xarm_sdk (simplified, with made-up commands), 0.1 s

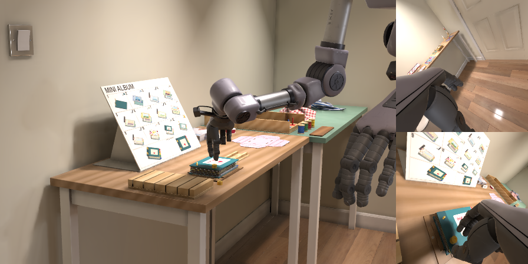R 346 -414 77, -2 0 -100, -36 -93 1, 25, tips 15 26 124, 22 67 125, 5 67 125, -11 40 66, -27 37 59. L 592 425 239, 0 0 -100, -100 0 0, 96, tips 15 12 123, 26 -105 124, 5 -106 125, -16 -106 122, -40 -102 103. Base. Camera 1124 891 439, -47 -86 -19, -88 48 1
right.set_servo_cartesian([345.7, -413.8, 77.5, 179.5, 1.3, -21.1])
right.set_gripper_position(225)
right.move_thumb(14.6, 26.5, 124.4)
right.move_index(22.2, 66.6, 125.2)
right.move_middle(5.0, 67.1, 125.0)
right.move_ring(-11.3, 40.0, 65.8)
right.move_little(-27.0, 37.4, 59.5)
left.set_servo_cartesian([592.3, 425.1, 239.0, 179.9, 0.0, -90.0])
left.set_gripper_position(850)
left.move_thumb(15.0, 12.0, 123.1)
left.move_index(25.9, -105.4, 124.4)
left.move_middle(5.0, -106.2, 125.3)
left.move_ring(-16.1, -106.3, 121.7)
left.move_little(-39.7, -102.0, 103.2)
base.move(0.0, 0.0, 0.0)

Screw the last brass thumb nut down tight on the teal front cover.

right.set_servo_cartesian([350.2, -403.4, 78.3, 181.4, 1.2, 1.0])
right.set_gripper_position(226)
right.move_thumb(14.4, 25.7, 124.4)
right.move_index(22.6, 66.6, 125.1)
right.move_middle(5.0, 67.0, 125.0)
right.move_ring(-11.4, 39.9, 65.8)
right.move_little(-27.3, 37.8, 59.0)
left.set_servo_cartesian([592.7, 424.9, 239.1, 180.0, 0.0, -90.0])
base.move(0.0, -0.3, 0.0)
